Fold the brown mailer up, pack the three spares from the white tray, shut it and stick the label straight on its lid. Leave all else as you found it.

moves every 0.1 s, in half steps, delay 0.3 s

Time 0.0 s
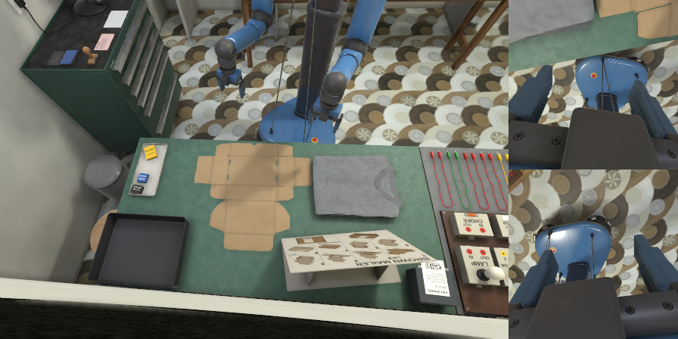C563 R462731463500600500411500545094e498691532 L556723406500600500411500545094e590689474

hold
B502497502
B506490508
B512480516
B518471524
L490500499 B523463531
B527456536
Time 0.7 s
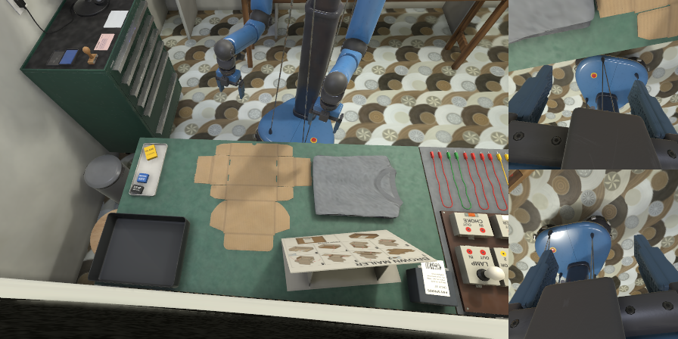C563 R461731460499600500410500543094e493691530 L556723406499600500410500543094e586689475

B531451541
B534448544
B535446546
B535446546
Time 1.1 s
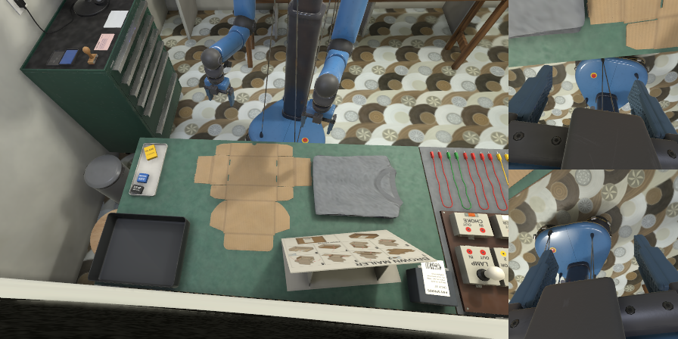C563 R445731445500600500405500531094e473691520 L546723403500600500405500531094e571689475

B533448545
B531451542
B528455537
B524462531
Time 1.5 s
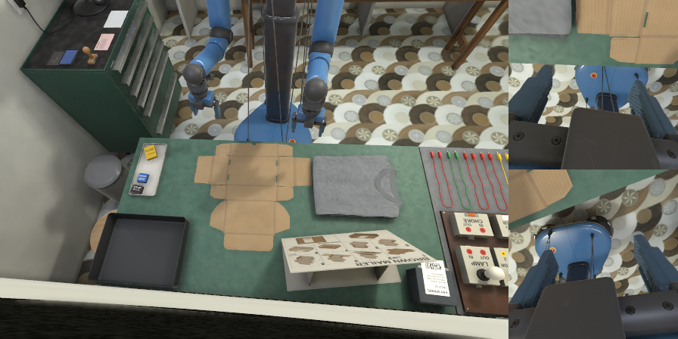C563 R431732426500600500402500518094e448691504 L537723398500600500402500518094e552689473

B518470525
B512480517
B506489509
hold
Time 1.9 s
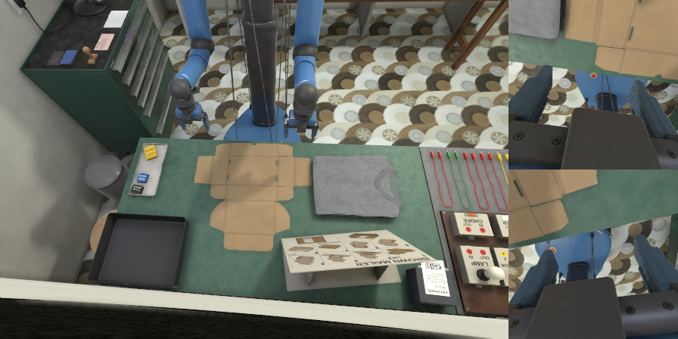C563 R423732412500600500400500509094e432691491 L531723394500600500400500509094e539689470

hold
hold
hold
hold
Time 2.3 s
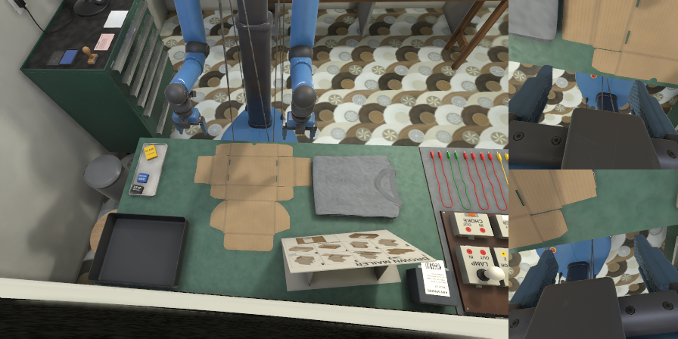C563 R423731411500600500400500508094e430691489 L531723395500600500400500508094e537689470

hold
hold
hold
hold
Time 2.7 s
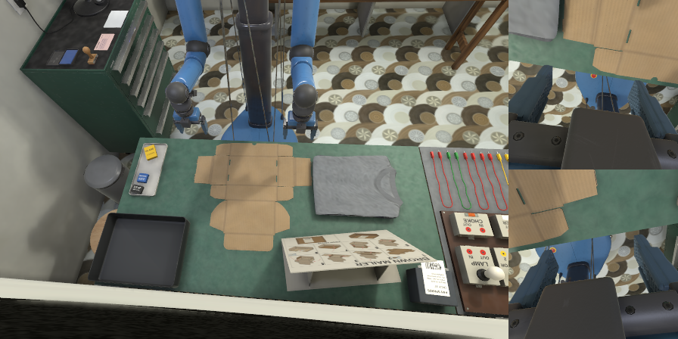C563 R423732411500600500400500508094e430691489 L531723394500600500400500508094e537689470

R504488463494500500460 L503494465493500502460
R507478425489498500460 L501490428486498501460
R508476409486498501460 L501490411483498501460
R506478408486498501460 L501492411483498501500
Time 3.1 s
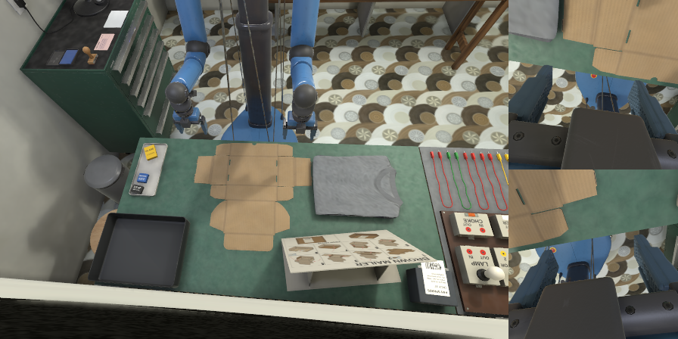C563 R423730409500600498400500508094e430691486 L531722392500600498400500508094e537689468

R508476409486498501460 L502490412482498502460
R509474413485498502460 L504488416482498502460
R509472416485498502460 L504488419482498502460
R508472415486498501464 L503488423482498502460
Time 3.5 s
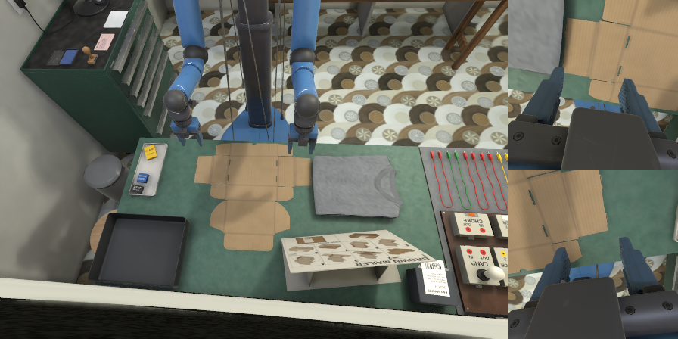C563 R425725386499599487400500506043e429687473 L532720369499599484400500506047e536685457

R508474412486500501500 L501492452489498500500
R507478416486500501500 L501498482
R504486449
hold
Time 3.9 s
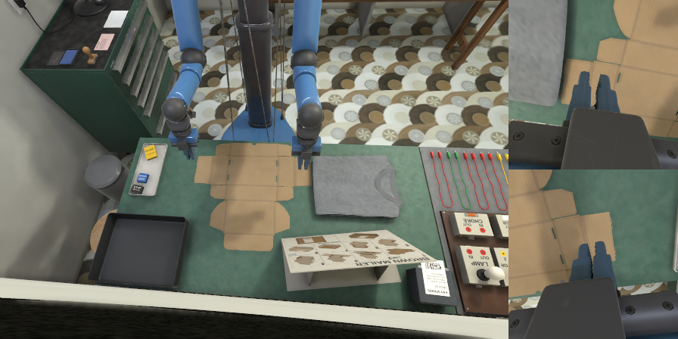C563 R427719367499597477400500505000e430681460 L532718357498597475400500505000e537680449

hold
hold
hold
hold
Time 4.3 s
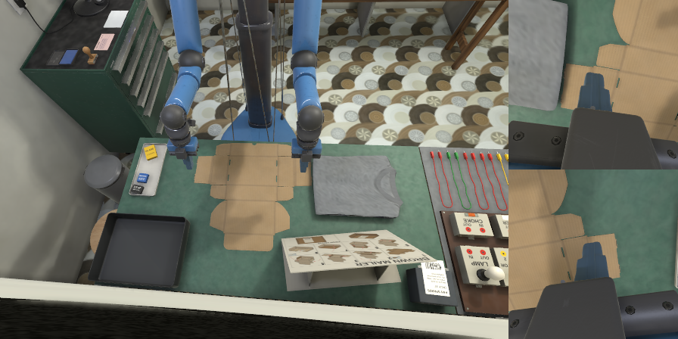C563 R428718362499597475400500505000e430679455 L532718356498597474400500505000e537680449

R500502500 L499502499
R500512500e501512501 L500510500e499512501
R500524500e500526500 L501524501e500526503
R500534500e500538500 L500536503e501538501
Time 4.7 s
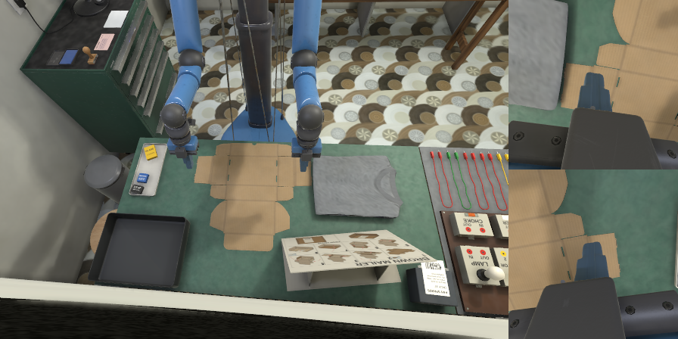C563 R428718363499597474400500505000e430679456 L532718357498597474400500505000e537680449

R500542500e501542501 L500544500e499542501
R500554500e502544504 L499552499e500544503
R500550500e500544503 L500548500e500542503
R500540500e500542503 L500542500e500542503
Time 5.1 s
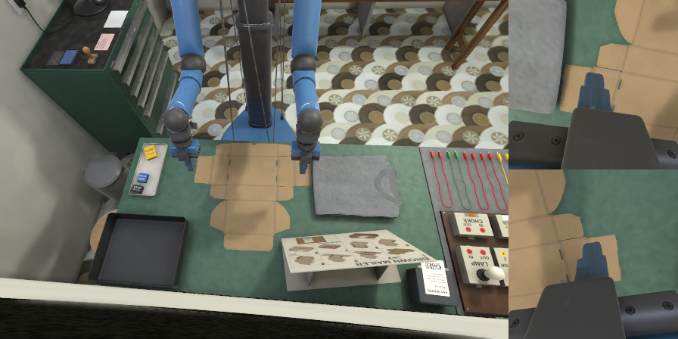C563 R428726363499597474400500505000e430686456 L532726357498597474400500505000e537688449

R500536500e501542501 L500538500e500542500
R500542500e501544501 L500542503e500544503
R500542500e500544503 L499542501e500544503
R500542500e500542503 L500540500e500542500
